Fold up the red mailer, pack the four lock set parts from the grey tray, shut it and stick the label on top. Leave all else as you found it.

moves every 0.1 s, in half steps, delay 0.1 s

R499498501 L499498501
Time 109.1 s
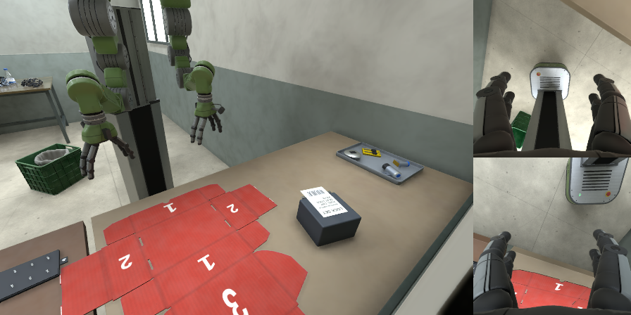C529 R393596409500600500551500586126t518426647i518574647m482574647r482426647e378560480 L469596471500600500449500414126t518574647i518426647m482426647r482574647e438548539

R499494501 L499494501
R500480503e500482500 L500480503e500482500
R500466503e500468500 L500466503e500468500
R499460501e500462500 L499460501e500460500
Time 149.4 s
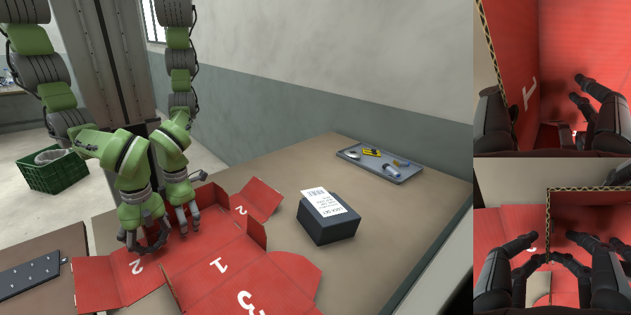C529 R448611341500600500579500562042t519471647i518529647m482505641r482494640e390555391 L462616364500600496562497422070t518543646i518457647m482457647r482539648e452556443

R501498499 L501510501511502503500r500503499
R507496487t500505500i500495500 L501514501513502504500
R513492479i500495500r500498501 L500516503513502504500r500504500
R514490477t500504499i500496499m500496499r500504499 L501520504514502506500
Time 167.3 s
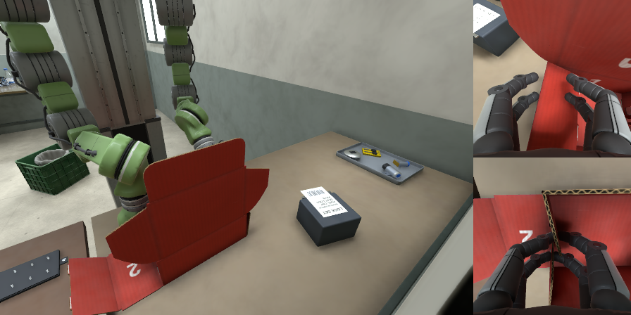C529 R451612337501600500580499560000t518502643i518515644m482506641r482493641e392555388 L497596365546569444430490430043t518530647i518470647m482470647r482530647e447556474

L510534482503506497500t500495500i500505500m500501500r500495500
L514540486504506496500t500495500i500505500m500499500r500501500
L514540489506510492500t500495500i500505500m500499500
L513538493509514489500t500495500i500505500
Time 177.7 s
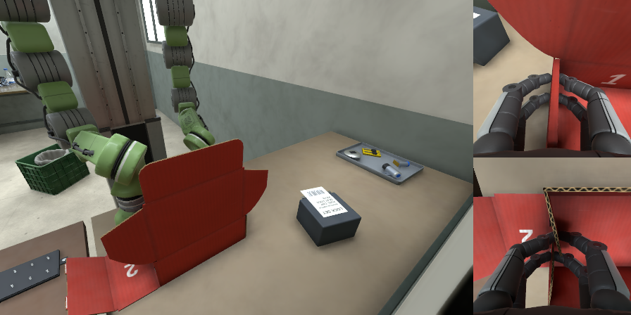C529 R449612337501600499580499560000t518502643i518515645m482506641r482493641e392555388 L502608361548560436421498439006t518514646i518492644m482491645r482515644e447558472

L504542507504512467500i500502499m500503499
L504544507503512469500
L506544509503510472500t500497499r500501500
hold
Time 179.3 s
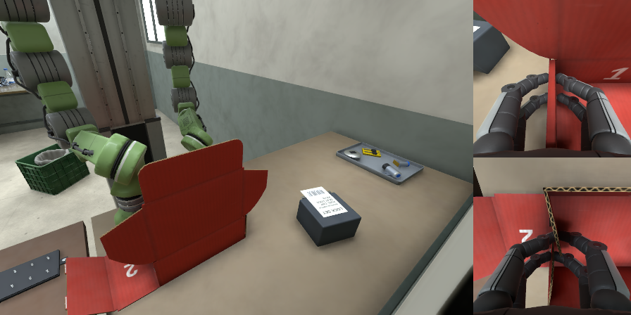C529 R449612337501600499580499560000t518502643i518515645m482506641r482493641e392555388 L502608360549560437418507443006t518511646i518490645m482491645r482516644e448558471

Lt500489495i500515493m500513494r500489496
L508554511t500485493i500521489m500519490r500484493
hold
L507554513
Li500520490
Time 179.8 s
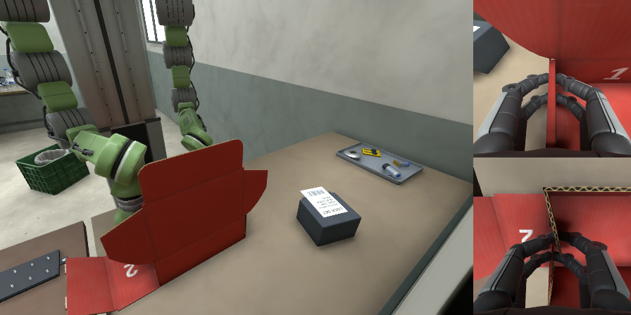C529 R449612337501600499580499560000t518502643i518515645m482506641r482493641e392555388 L502608360549560437418507443004t518510645i518491645m482493644r482513643e448558471

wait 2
L507556513t500489495i500516492m500514493r500491496
L507558513t500491496i500514494m500511495r500493498
L506560514t500492497i500512495m500509496r500495499
L504564513t500493497i500510496m500508497r500497499
Lt500493497i500509496m500507497r500497499
Lt500494497m500506497r500498499
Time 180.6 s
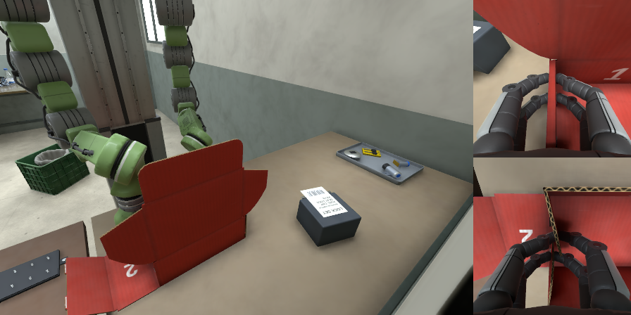C529 R449612337501600499580499560000t518502643i518515645m482506641r482493641e392555388 L502608360550559437418507443005t518511646i518490645m482492645r482514644e448558471

Li500508497
Lt500494498i500507497m500505498r500499500
Rt500511494i500486495m500488495r500512495 L504564513t500495499i500505498m500504499
R503508500t500504498i500495498m500496498r500504498 L504556513500506483500t500498500i500502500m500501500r500499500
R503506500t500499500i500501500m500501500r500499500 L503546511501504490500t500501500i500499500m500499500r500500499
R501504499t500499500i500501500m500501500 L503534511499502493500i500499500r500501500
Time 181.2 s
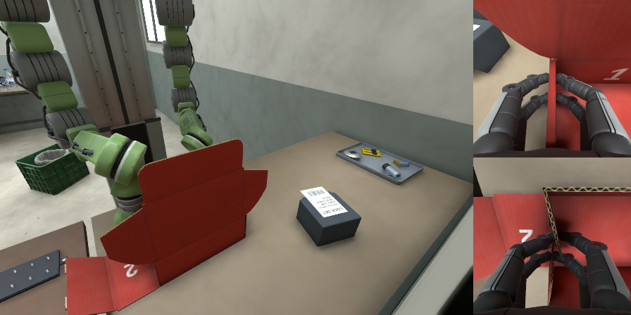C529 R449612337501600500580499560000t518501643i518517645m482507641r482492642e392555388 L501609360547563438418504442007t518512646i518489646m482490645r482514644e448558471

Rt500498500i500501500m500502500r500499500 L506520509497500492500t500502499i500499499m500499499r500503500
R500500497t500498500i500502500m500502500r500498500 L508508509497496489500t500503500i500499500m500500499r500504501
R499498499t500492500i500506500m500507501r500493501 L507498507497492494500t500504500i500498499m500499499r500503500
Rt501481502i500511501m500515503r500485503 L506494503497492503500i500496500m500496500r500501500
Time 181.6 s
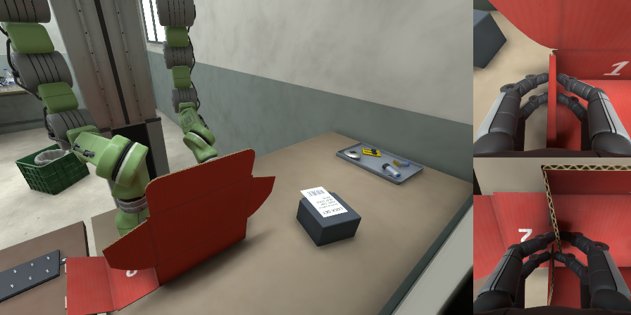C529 R450612336501600500580499560006t518497643i518519645m482510642r482489642e392555388 L501609361545566441419503442012t518515646i518487646m482489645r482517644e448558471

Rt501481503i500509501m500514504r500486504 L504494501503498503500t500503500i500495500m500494501r500501501
Ri500504501r500491503 L503496503503500503500i500496501
Rt500494501i500500501m500503502r500497502 Lm500497501r500499501
Ri500497500m500500501r500501501 Lm500499500
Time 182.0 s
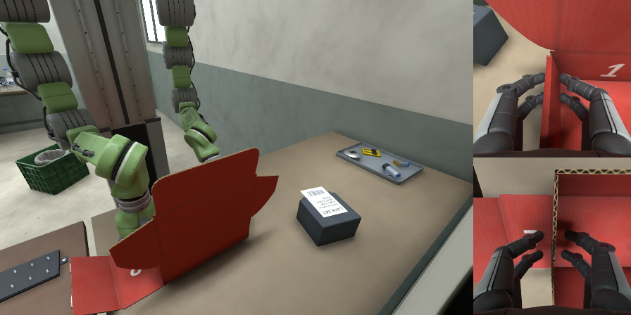C529 R450612336501600500580499560032t518479646i518527646m482524646r482476646e392555388 L502608361544569442419502441019t518518646i518483646m482483646r482520646e448558470

R499500501i500496500m500499501
Rt500499500 Lr500498500
hold
R497500503 L499502501
R496498507 L497502503
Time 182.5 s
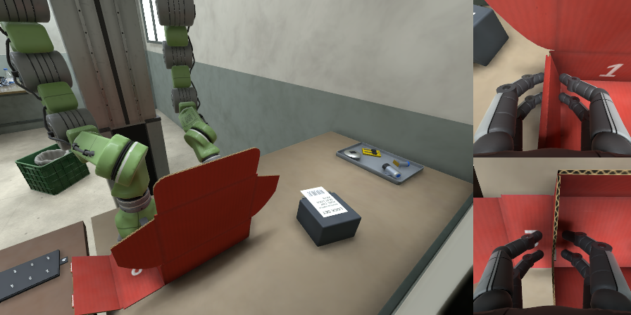C529 R450612336501600500580499560030t518477646i518523646m482523646r482477646e392555388 L502608361545568442419502441020t518518646i518482646m482482646r482519646e448558470

Lr500498499
R499498504 Lm500501500
hold
Lr500498499
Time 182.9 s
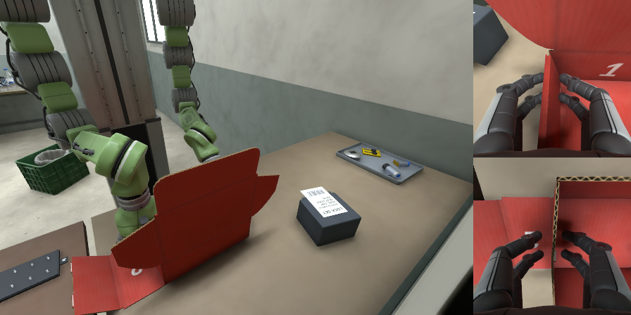C529 R449611337501600500580500560030t518477646i518523646m482523646r482477646e391555388 L502609361545568442419502441020t518518646i518482646m482482646r482519646e448558470

Lt500500501i500499500m500499501r500500501
Lt500496501m500498501r500502501
L500498503
L503498503t500495500
L504500504t500494500
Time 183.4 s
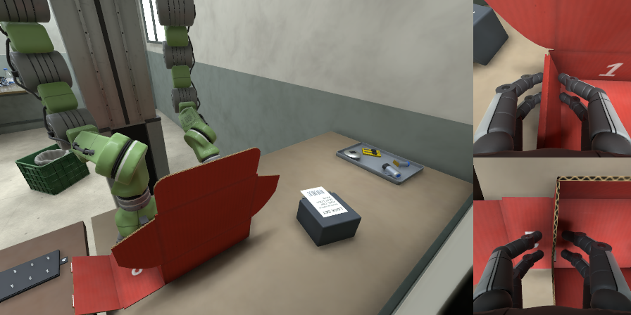C529 R449611337501600500580499560030t518477646i518523646m482523646r482477646e391555388 L502609361544568442419502441018t518515647i518481646m482481647r482521647e448558470

Lt500494500
L501500504t500498499i500502499m500503499r500498499
Lt500494496i500512496m500512496r500489496
Lt500488493i500521492m500521492r500481493
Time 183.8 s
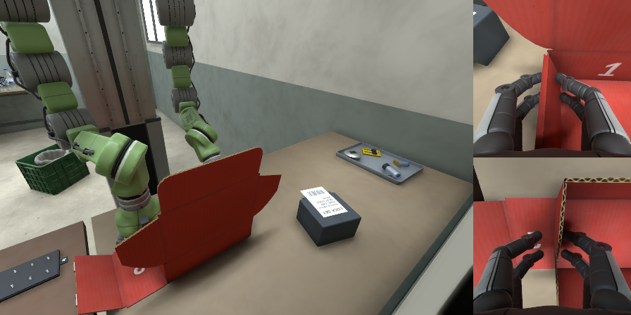C529 R449611337501600500580499560030t518477646i518523646m482523646r482477646e391555388 L503609362544568442419502441015t518512647i518480646m482481647r482521646e448558470

Lt500485492i500523490m500523490r500478491
Lt500486493i500517493m500517493r500485494
Lt500486494i500513495m500511496r500490497
Lt500490496i500508498m500505498r500496499
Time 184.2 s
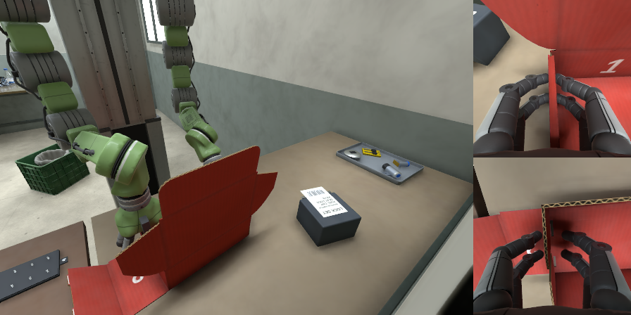C529 R449611337501600500580499560030t518477646i518523646m482523646r482477646e391555388 L503609362545568442419502441004t518508645i518488644m482490644r482511643e448558470

Lm500506498
L499496501t500489495i500511496m500508497r500494498
Lt500490495i500510496m500507497r500495498
hold
Lt501488494i500512495m500510496r500493497
Lt501490496i500509497m500507498r500496499
L499500501499500499500t500491496m500506498
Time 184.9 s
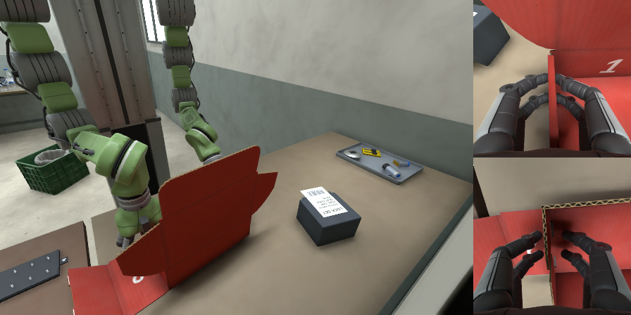C529 R449611337501600500580499560030t518477646i518523646m482523646r482477646e391555388 L503608362545568442419502441004t518508645i518488644m482490644r482511644e448558470

L497500503492500494500m500507498
L499504504487500490500m500506497
L499508504487500490500t500493496i500506498m500502499r500499500
L499512501490500493500
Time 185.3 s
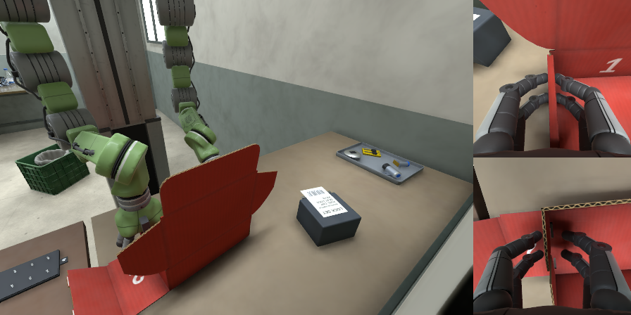C529 R449611337501600500580499560030t518477646i518523646m482523646r482477646e391555388 L503609362547564439420503441004t518508646i518488645m482490644r482511644e447558472

L499518501490498493500t500492496i500507497m500503499r500497499
L500524500490498493500t500491496i500509496m500505498r500496498
Lt501492497i500510496m500509497r500492497
Lt500493497m500507497r500491496
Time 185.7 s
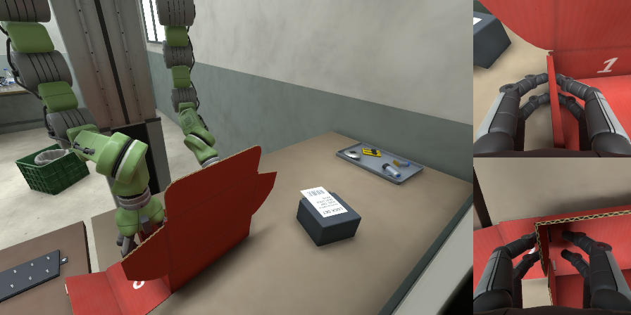C529 R449611338501600500580500560030t518477646i518523646m482523646r482477646e392555388 L503610362548560436419502441005t518508645i518487645m482490644r482512645e447559473

Lm500507497r500492497
L501512504
L501510504499498496500t500495498i500507498m500504498r500495498
L501504504501498499500t500499500i500502500m500501500r500499500
L501496504506498500500t500501500i500499500m500499500r500501500
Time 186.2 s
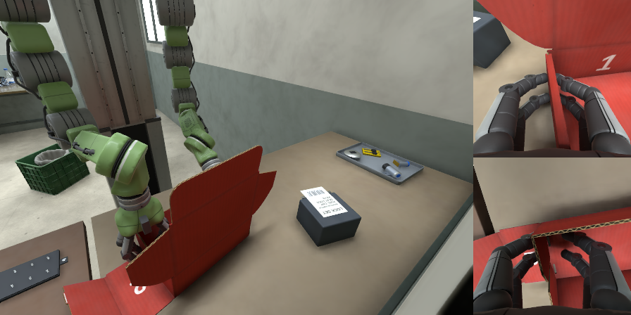C529 R449611337501600500580500560030t518477646i518523646m482523646r482477646e392555388 L503610362548560436419502441005t518508645i518487645m482491644r482512644e447559473

L501490504508498503500t500501500i500499500m500498500r500501500
L499488501511498506500t500502500i500498500m500498500r500501500
L499490501511498506500i500498500m500498500r500501500
L499492499510498504500t500501499r500500499
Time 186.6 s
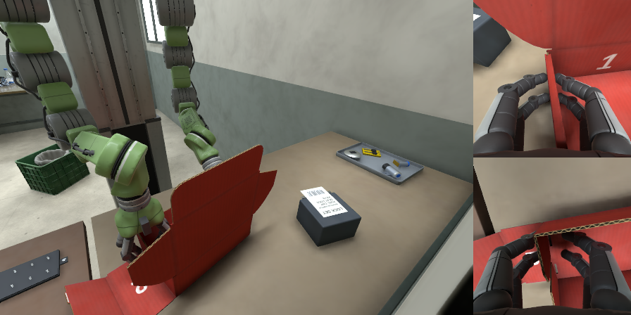C529 R449611337501600500580499560030t518477646i518523646m482523646r482477646e391555388 L503609362547565440420503441009t518510646i518485645m482488644r482515645e447558472

Li500500499
hold
hold
hold
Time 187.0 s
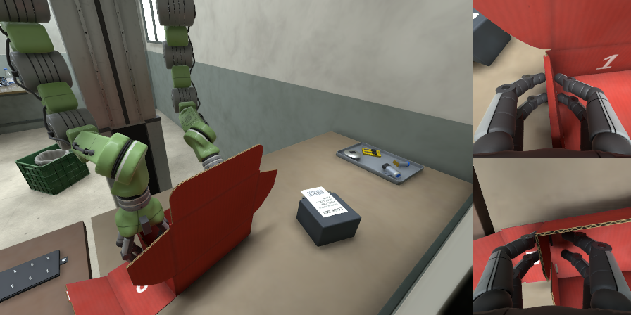C529 R449611337501600500580499560030t518477646i518523646m482523646r482477646e391555388 L503608362546568443420504440012t518511645i518483645m482487644r482517645e448558470

Lt500500501i500497501m500495502r500503501
Lt500499502i500496502
Lr500503501
Lt500497501m500498501
Lt500495500r500501501
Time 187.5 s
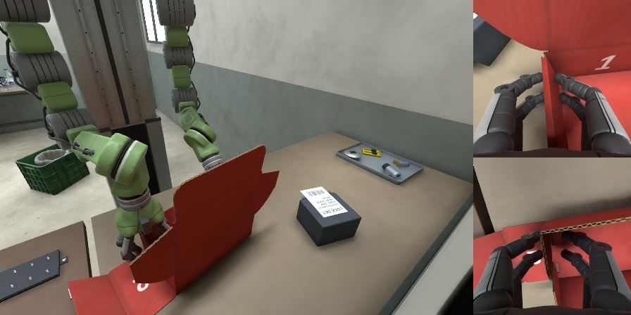C529 R449611337501600500580499560030t518477646i518523646m482523646r482477646e391555388 L503608362546568443420504440015t518510647i518479647m482483646r482520646e448558470

Lt500494500
Lt500492496i500515495m500512496r500487496
Lt500481488i500533484m500530485r500470485
Lt500472480i500546472m500542473r500458474
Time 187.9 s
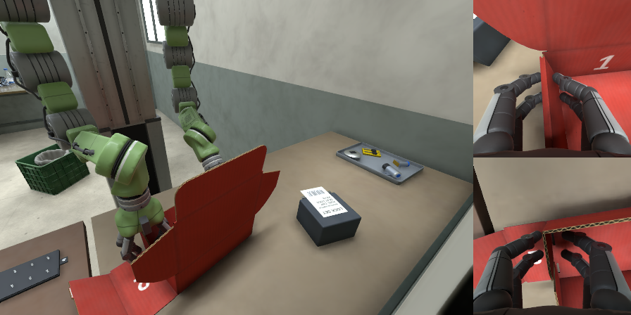C529 R449611337501600500580499560030t518477646i518523646m482523646r482477646e391555388 L503608362546568443420504440008t518506646i518481646m482485645r482515645e448558470

L499498501t500473480i500538476m500534477r500469480
Lt500479486i500529484m500525486r500478488
Lt500480487i500527486m500522488r500481490
Lt500477485i500531483m500527485r500476487
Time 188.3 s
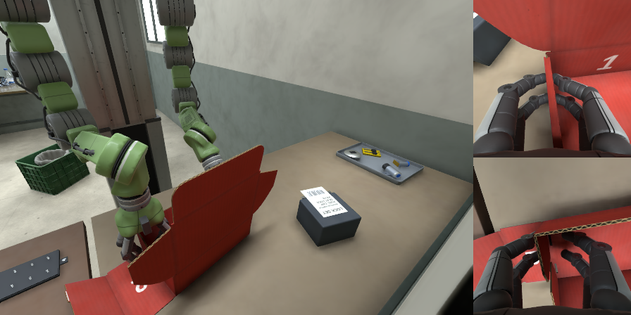C529 R449611337501600500580499560030t518477646i518523646m482523646r482477646e391555388 L503608362546568443420504440003t518505645i518486644m482490643r482510642e448558470

Lt500480488i500527486m500523488r500480490
L499500501
Lt500477485i500531483m500527485r500476487
Lt500476484i500533481m500529483r500474485
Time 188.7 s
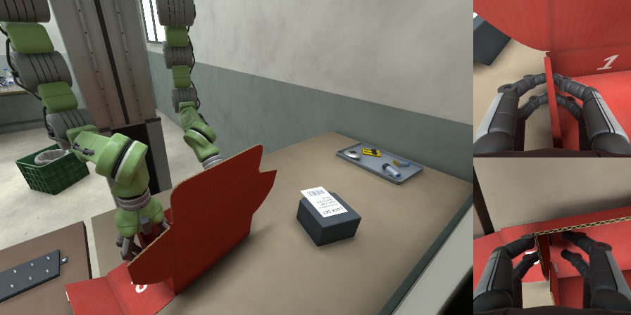C529 R449611337501600500580499560030t518477646i518523646m482523646r482477646e391555388 L503609362546568443420504440003t518505645i518486644m482490643r482510643e448558470

R500498497500498500500t500503500i500497500m500496500r500503500 Lt500484491i500521490m500518491r500484492
R507500487500492500500t500505499i500493498m500493498r500507498 Lt500496498i500505498m500504498r500496498
R514500477500488500500t500500501i500500501m500499500r500500501 L499498501500498500500t500501500i500499500m500499500r500501500
R518500473500486500500t500502500i500498500m500497500r500502500 L499498501500492500500t500501500i500499500m500499500r500501500
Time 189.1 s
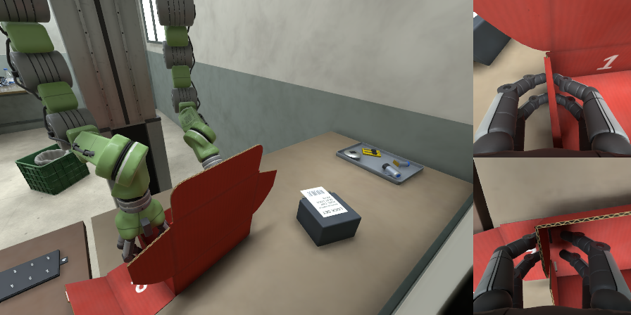C529 R451612335500600500577499563023t518480646i518519646m482518646r482481646e394554386 L503609362546568443420504440006t518506645i518485645m482489644r482511643e448558470

R520500472500486500500t500513496i500483494m500482494r500517494 L496498501500486500500t500502500i500499500m500499500r500502500
R518500473500486500500t500501500i500499500m500500501r500501500 L494498500499482501500i500499500m500499500
R513498479499490499500t500498501 L494498500499482501500i500499500r500501500
R506498489499494499500m500510503 L496498501500484500500t500500499m500500499
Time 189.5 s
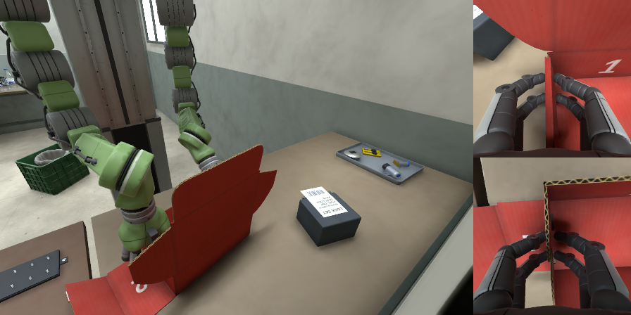C529 R455612329500600501572499570012t518485645i518513644m482512645r482487644e397552382 L502609362551568448427503432010t518509646i518483645m482486645r482514643e449558469

L496498501499488499500
Lm500502499
L499498501500498500500t500499499m500503498r500500499
Lm500504498
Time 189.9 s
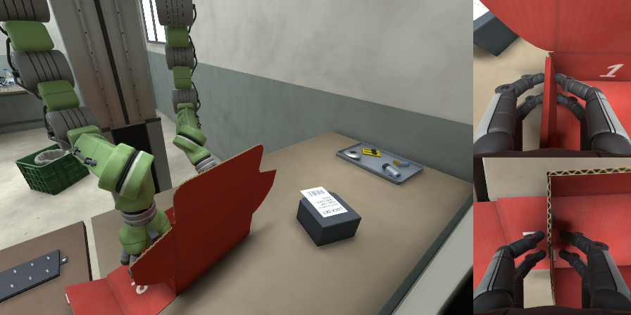C529 R455612328500600500570499571022t518481647i518519646m482519647r482481646e398552381 L502608362555568451432503427011t518510645i518482645m482484644r482514643e449558467

Lm500505498r500499499
Rt500504500i500497500m500496500r500503500 L499498501t500503501i500500501m500496502r500507503
R500498500500498500500t500505500i500496500m500495500r500504500 L499498504500498500500i500501502m500495503r500507504
R501500499500496500500t500506500i500496500m500495500r500504500 L499498507500496500500t500503501
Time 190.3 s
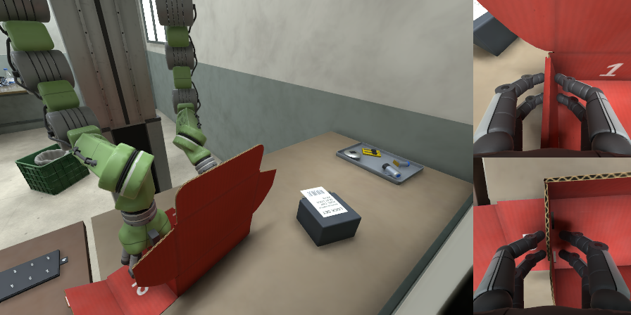C529 R455612328500600500570499571017t518484647i518517646m482517647r482483646e398551381 L502608362555568452432503427014t518512646i518482646m482482646r482519645e449558467

Rt500505500i500496500m500495500r500504500 L499500507t500501500i500501500m500500501r500500501
Rt500505500i500496500m500495500r500504500 Lt500489495i500516493m500517493r500482493
Rt500505500i500496500m500495500r500504500 Lt500481491i500527487m500529487r500471487
Rt500505500i500496500m500495500r500505500 Lt500481491i500527486m500526487r500473487
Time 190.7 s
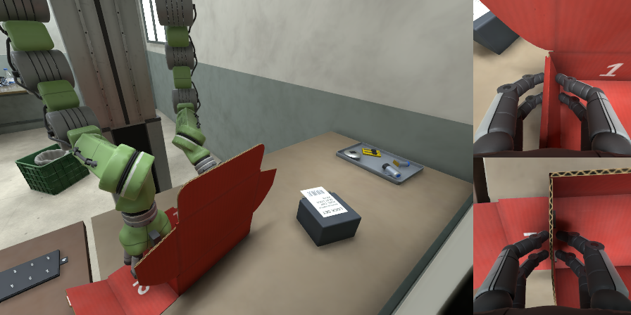C529 R455612328500600500569499572007t518490647i518513646m482511647r482488646e399551381 L502609363556568453433503426004t518509644i518489644m482489643r482510643e449558467

Rt500506500i500496500m500495500r500505500 Lt500482490i500523488m500521489r500483492
Ri500496500m500495500r500505500 L499498501t500479489i500526486m500524487r500480490
Rt500501500i500498500m500496500r500505500 Lt500477486i500529482m500528483r500477487
Rt500508496i500489495m500489495r500511495
